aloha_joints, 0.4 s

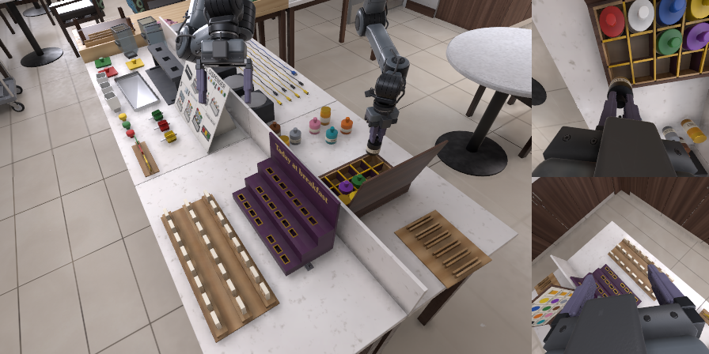R joints 30 20 -37 117 57 -101 -16, 570 -180 508, 65 0 -76, 0 -100 0, 94. L joints -23 -2 10 109 -33 -86 36, 285 260 149, 0 0 -100, 22 -98 0, 16. Torso joints 776. Base. Camera 1192 -8 922, -67 -10 -73, -8 99 -6
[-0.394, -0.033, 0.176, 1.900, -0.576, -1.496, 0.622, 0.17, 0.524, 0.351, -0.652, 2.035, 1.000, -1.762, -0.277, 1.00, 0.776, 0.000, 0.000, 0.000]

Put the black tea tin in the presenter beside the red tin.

[-0.260, -0.035, 0.213, 1.792, -0.445, -1.525, 0.731, 0.00, 0.524, 0.351, -0.652, 2.035, 1.000, -1.763, -0.277, 1.00, 0.776, 0.000, 0.000, 0.000]
